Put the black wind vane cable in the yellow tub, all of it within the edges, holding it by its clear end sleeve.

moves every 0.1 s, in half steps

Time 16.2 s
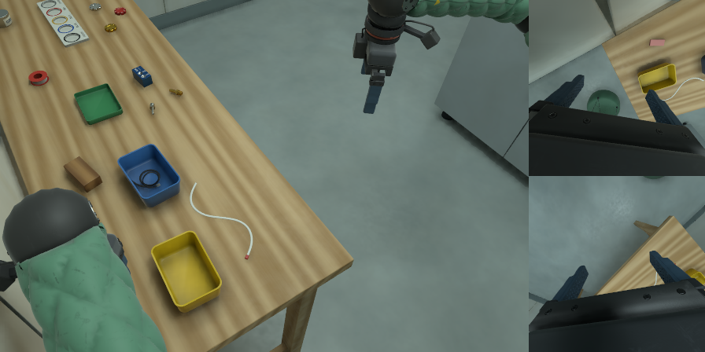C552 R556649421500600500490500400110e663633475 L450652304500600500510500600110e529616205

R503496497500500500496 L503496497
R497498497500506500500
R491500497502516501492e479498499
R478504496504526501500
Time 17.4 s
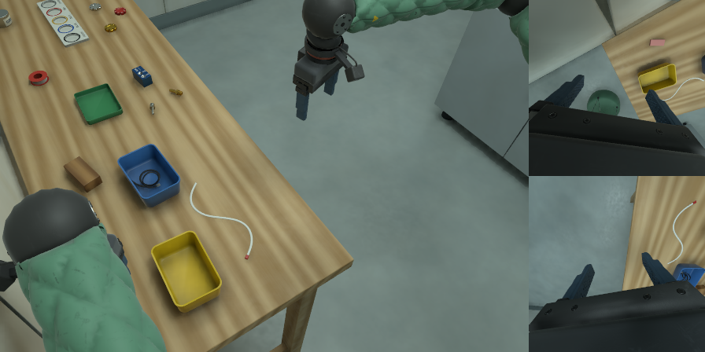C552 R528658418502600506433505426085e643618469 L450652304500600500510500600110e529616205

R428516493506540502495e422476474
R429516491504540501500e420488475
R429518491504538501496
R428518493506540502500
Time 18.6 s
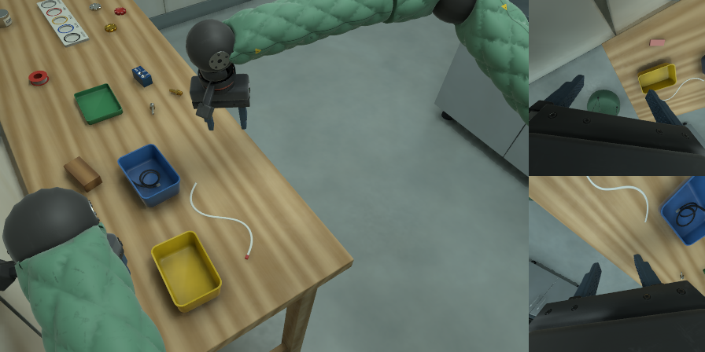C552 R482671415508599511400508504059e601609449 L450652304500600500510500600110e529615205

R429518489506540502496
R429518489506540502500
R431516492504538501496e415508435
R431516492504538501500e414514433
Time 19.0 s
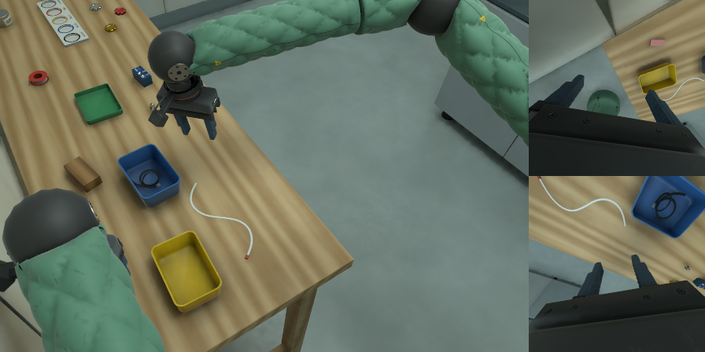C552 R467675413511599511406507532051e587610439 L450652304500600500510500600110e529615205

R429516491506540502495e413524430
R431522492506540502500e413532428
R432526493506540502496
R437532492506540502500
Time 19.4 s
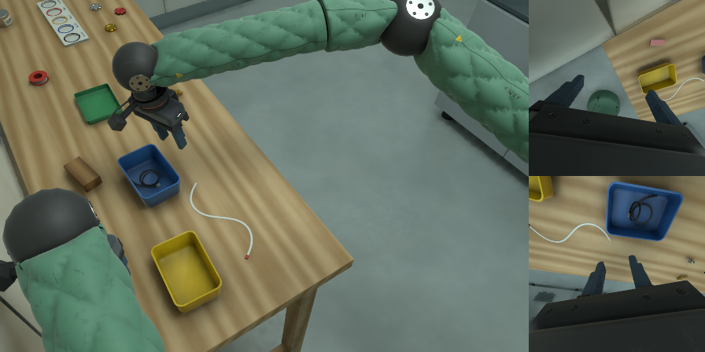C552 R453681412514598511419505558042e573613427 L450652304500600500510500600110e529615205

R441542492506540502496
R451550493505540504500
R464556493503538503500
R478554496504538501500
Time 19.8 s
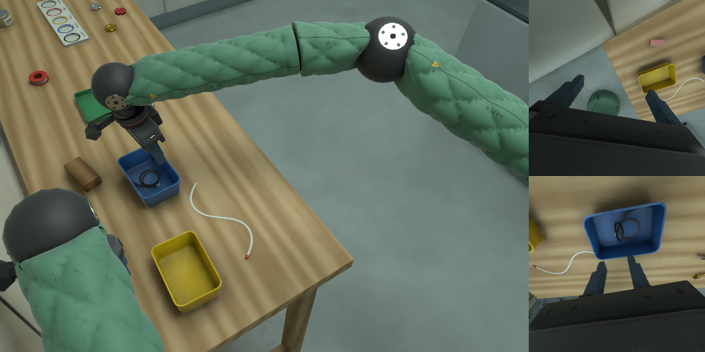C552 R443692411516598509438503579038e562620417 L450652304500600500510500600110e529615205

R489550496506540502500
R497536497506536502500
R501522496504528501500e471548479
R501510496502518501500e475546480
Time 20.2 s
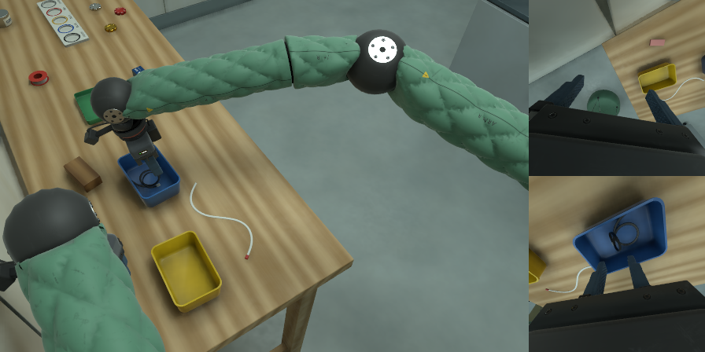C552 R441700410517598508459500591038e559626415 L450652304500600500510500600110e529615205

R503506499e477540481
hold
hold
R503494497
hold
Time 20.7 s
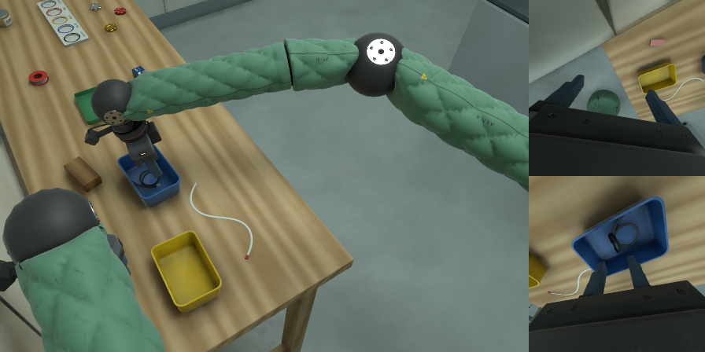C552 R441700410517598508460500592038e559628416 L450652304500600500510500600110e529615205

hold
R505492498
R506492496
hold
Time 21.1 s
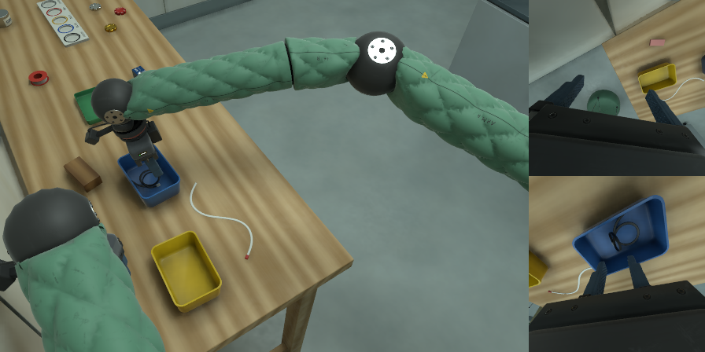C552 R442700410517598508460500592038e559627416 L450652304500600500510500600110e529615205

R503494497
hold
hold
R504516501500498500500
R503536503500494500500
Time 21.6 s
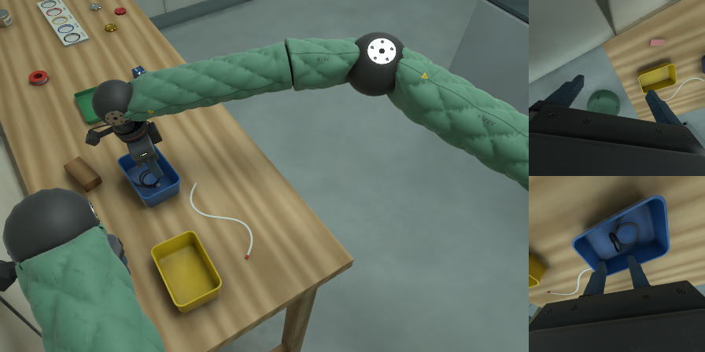C552 R442700410517598508460500591038e559628416 L450652304500600500510500600110e529615205

R503550503
R503548499
R503540499
R503530497
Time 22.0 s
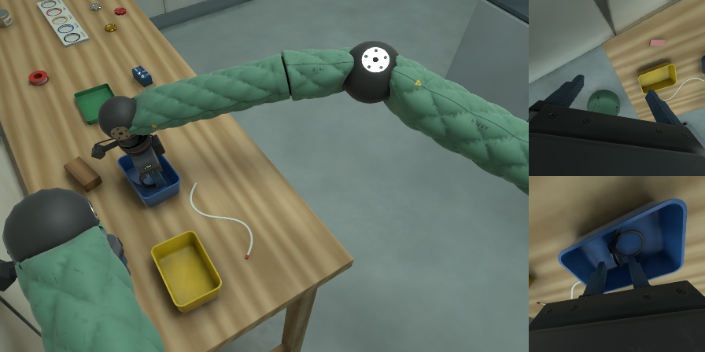C552 R442712411517598508458500591038e558633417 L450652304500600500510500600110e529615205

R503520497
R503510497
R503502499
hold
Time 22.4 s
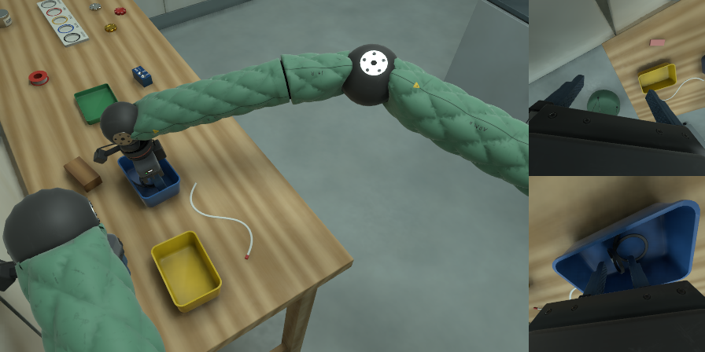C552 R442715411517598508458500591038e558635417 L450652304500600500510500600110e529615205

hold
hold
R503494499500500500462
hold
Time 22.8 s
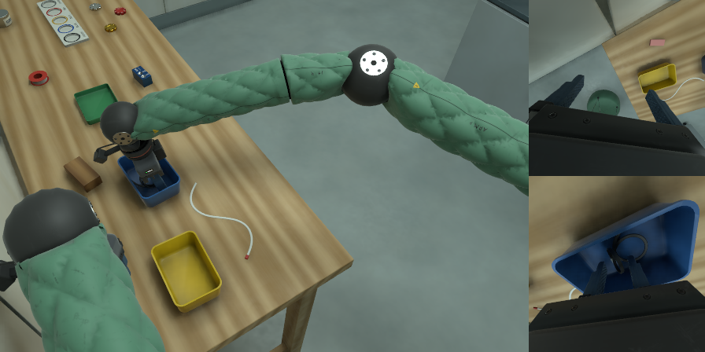C552 R442715411517598508458500591034e558635417 L450652304500600500510500600110e529615205

hold
R503496497
hold
hold
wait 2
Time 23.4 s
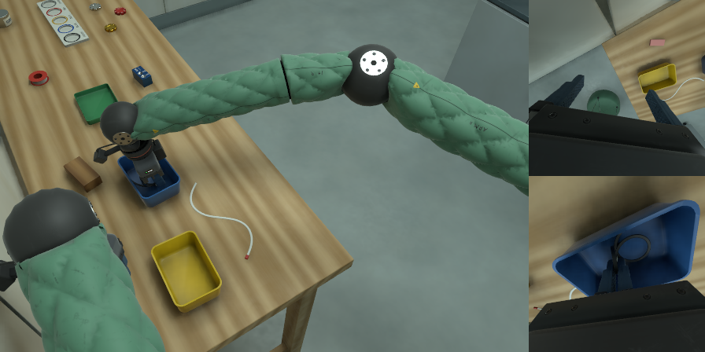C552 R442715411517598508458500591006e558635417 L450652304500600500510500600110e529615205

R503486497
R503474497
R504456495
R505440493
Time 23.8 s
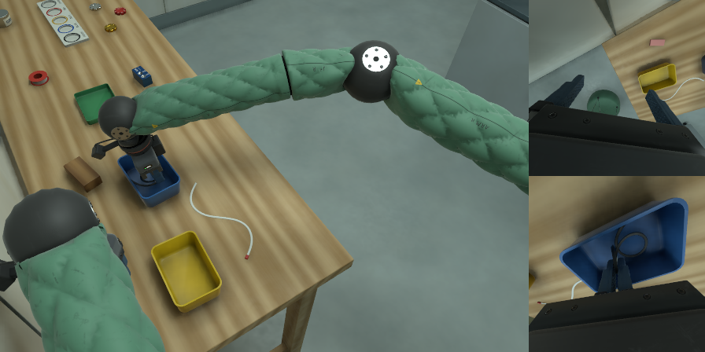C552 R442711410517598508458500591006e559633417 L450652304500600500510500600110e529615205

R505418491500506500500e485480471
R505404491500514500500
R504388489502518501500
R507386488501520498500
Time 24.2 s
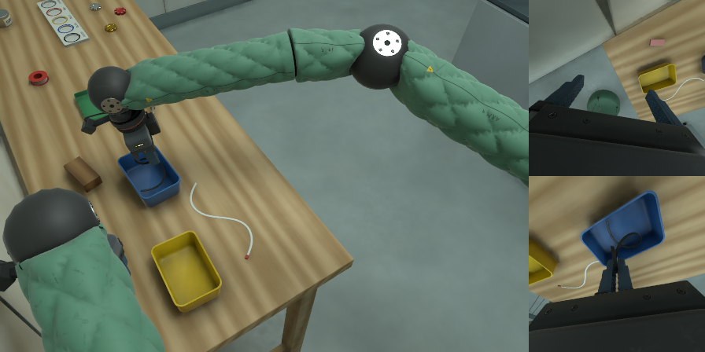C552 R442692409517598507465500594006e560624416 L450652304500600500510500600110e529615205

R507386488501522498500
R507384488500524500500
R509386480500522500500
R512390472500522500500e483470453
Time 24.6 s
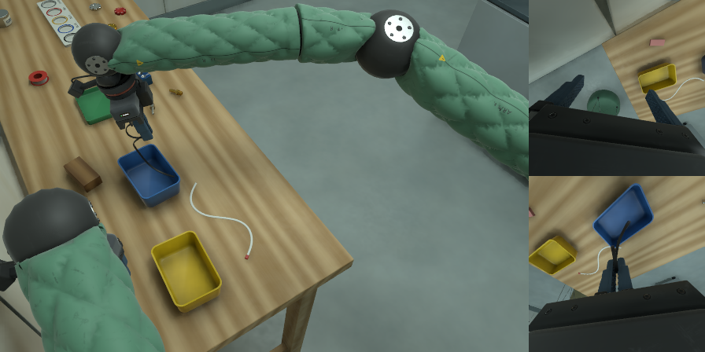C552 R444667406519598503482500598006e561615413 L450652304500600500510500600110e529615205

R520406450500522500500e488470462
R531422426502522501500e495470473
R538454407500522500500e499480485
R541474398500522500500
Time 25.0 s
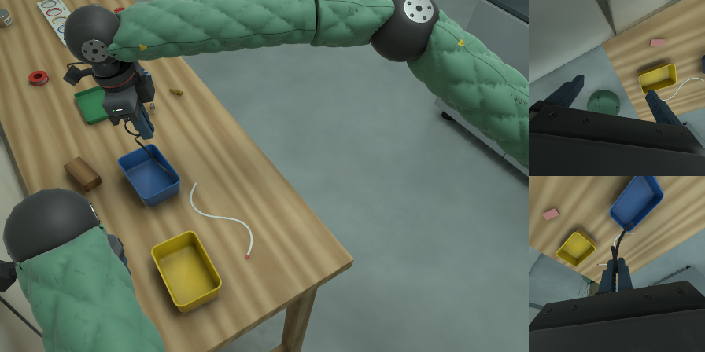C552 R450654390519598501498500600006e565605412 L451652304500600500510500600110e529615205

R543490394499522497500
R543496394499522497500
R543500392498522499500
R543498392500522500500e494490481
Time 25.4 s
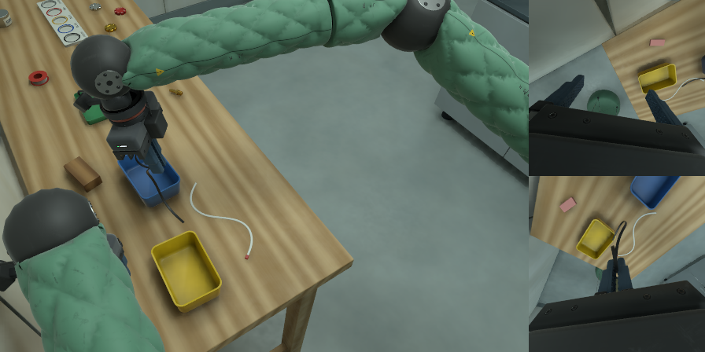C552 R458654369519598498513500599006e568600413 L450652304500600500510500600110e529615205

R544496397500522500500e490488475
R539496404500522500500e488492474
R532496416498522499500e485498476
R526498433498520499500
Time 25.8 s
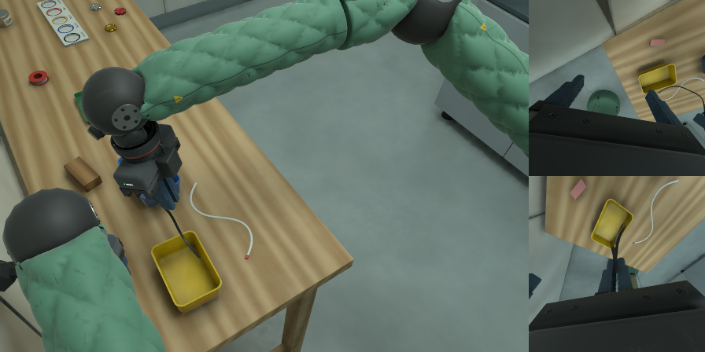C552 R465653351519598495529499596006e570595411 L451652304500600500510500600110e529615205

R519498454500514500500
R513498469500508500500
R509496482
hold
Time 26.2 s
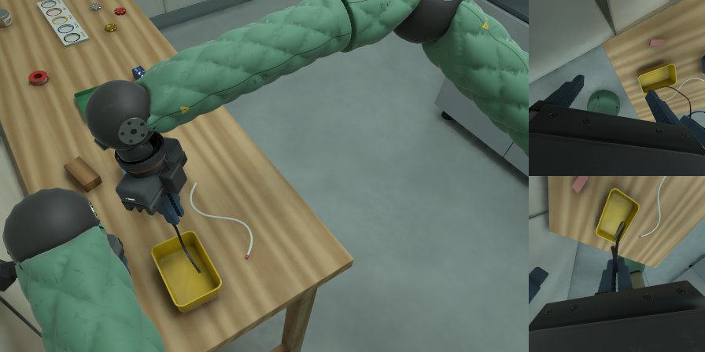C552 R468654345518598494534500594006e570594410 L450652304500600500510500600110e529615205

hold
hold
hold
hold
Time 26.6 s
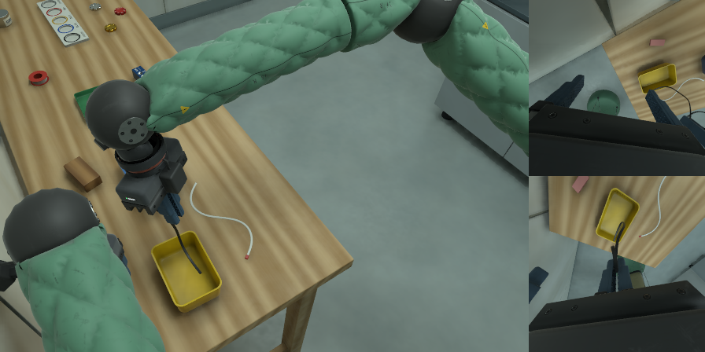C552 R468654345518598494534500594006e570594410 L450652304500600500510500600110e529615205

R501498498
hold
hold
hold
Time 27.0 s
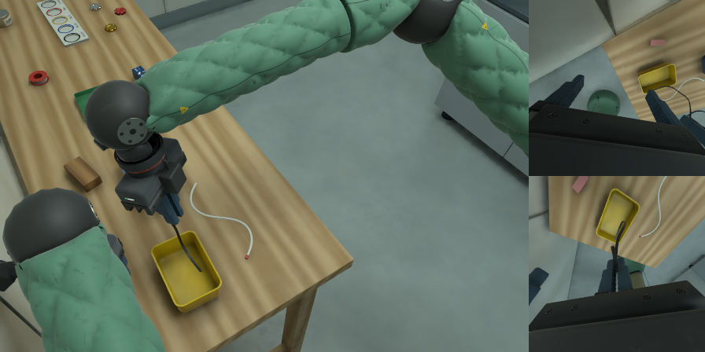C552 R467654346519598494534500594006e570594410 L450652304500600500510500600110e529615205

hold
R503506497
R505520498
R505542498
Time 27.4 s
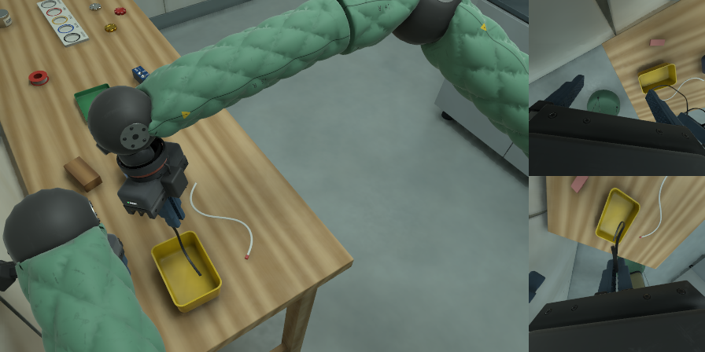C552 R468657345518598494534500594006e570595410 L450652304500600500510500600110e529615205

R503558497
R506576496
R508588495e475544499
R514594490e475542497
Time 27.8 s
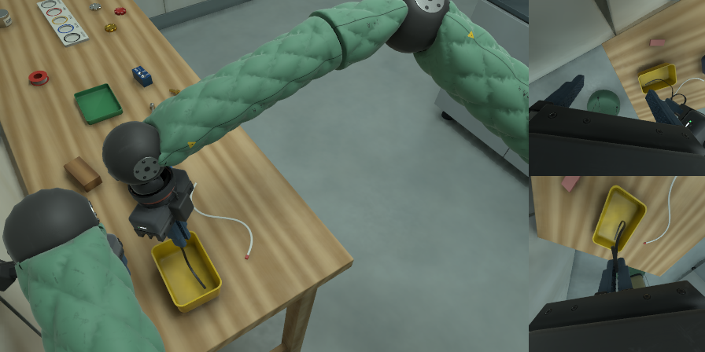C552 R468671345519598494534500594006e568600412 L450652304500600500510500600110e529615205

R517596487
R520594486
R519594488499502502500
R514596490
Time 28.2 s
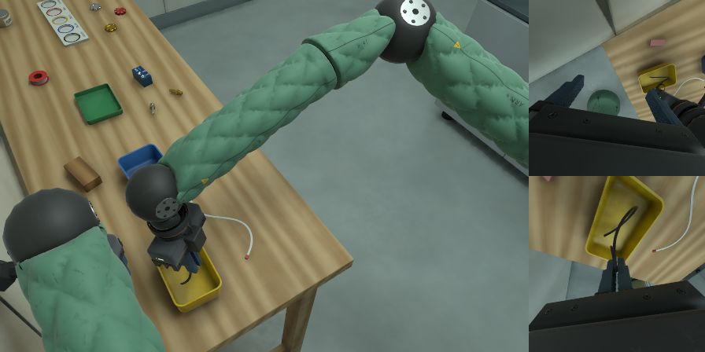C552 R472694343518598494534500594006e566607415 L450652304500600500510500600110e529615205

R506594494e468552488
R503584497
R501568496
R503548499
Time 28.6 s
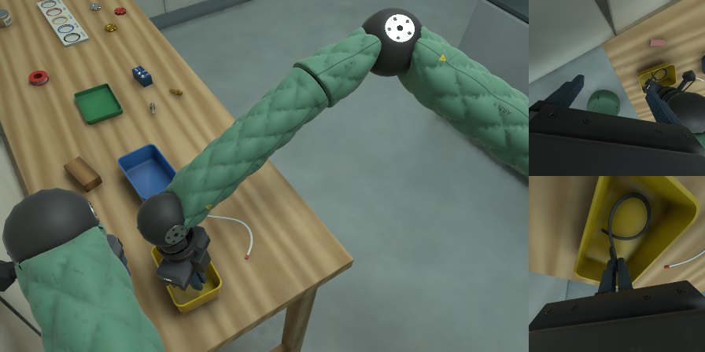C552 R472710342518598493534500594006e562615415 L450652304500600500510500600110e529615205

R503530499
R503510499
hold
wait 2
R501498498500500500520
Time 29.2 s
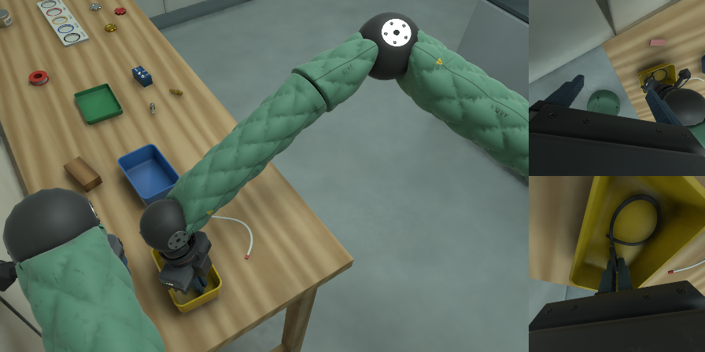C552 R472714342518598493534500594006e562617415 L450652304500600500510500600110e529615205

hold
R503496499
hold
hold
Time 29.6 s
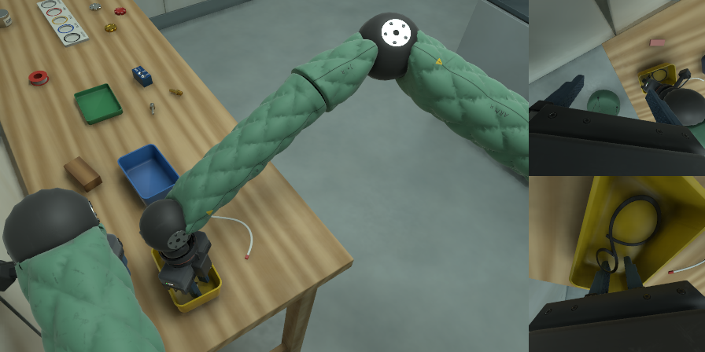C552 R472714342518598493534500594026e562617415 L450652304500600500510500600110e529615205

hold
R501494498
R501484498
R503468499
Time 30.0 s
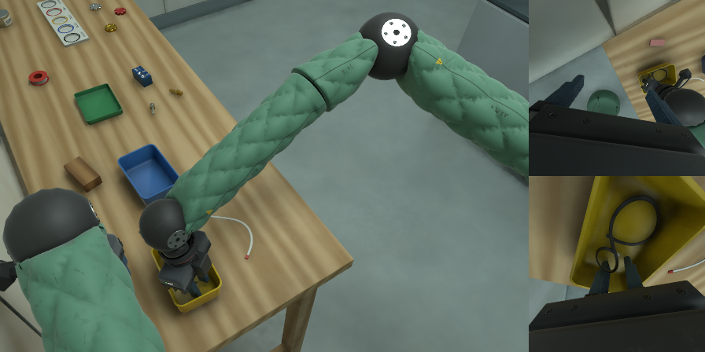C552 R472713342518598493534500594026e562617415 L450652304500600500510500600110e529615205

R503440499
R503416499e501474485
R505400498
R511394500
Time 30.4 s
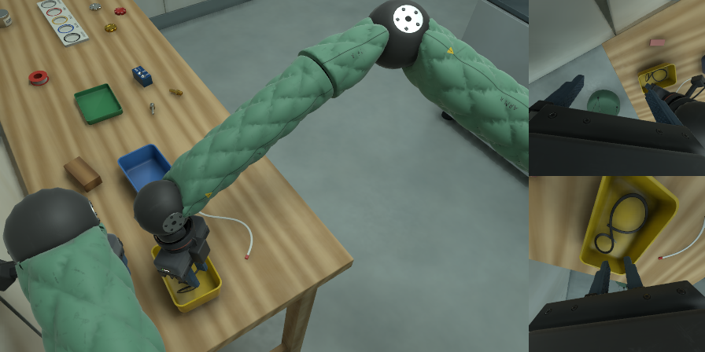C552 R473699342518598493534500594026e565609415 L450652304500600500510500600110e529615205

R521400506
R531414509
R531436509
R526458505
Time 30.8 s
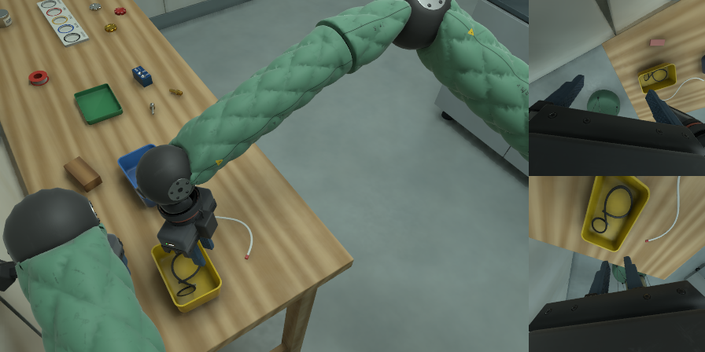C552 R478681344517598493534500594026e572602419 L451652304500600500510500600110e529615205

R515480501
hold
hold
hold
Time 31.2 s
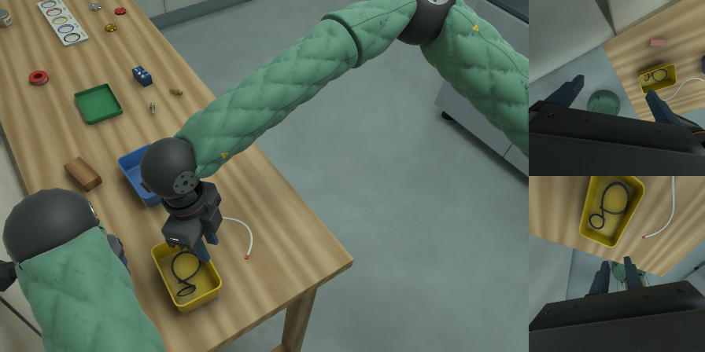C552 R479679345518598493534500594026e573601419 L450652304500600500510500600110e529615205

hold
hold
hold
hold
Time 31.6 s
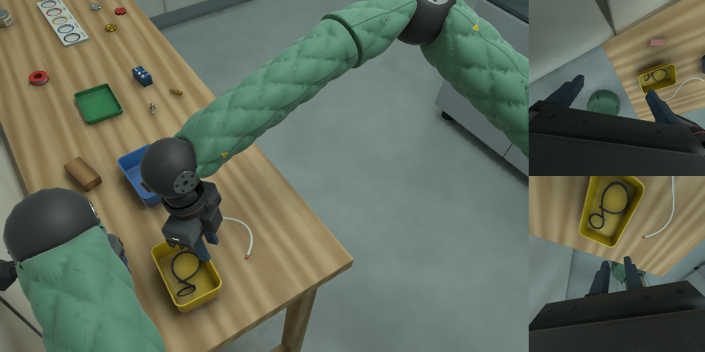C552 R479679345518598493534500594026e573601420 L450652304500600500510500600110e529615205

hold
hold
hold
hold
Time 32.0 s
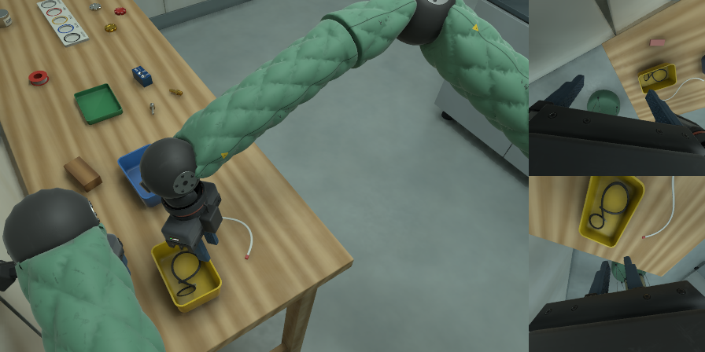C552 R479679345518598493534500594026e573601420 L450652304500600500510500600110e529615205

done
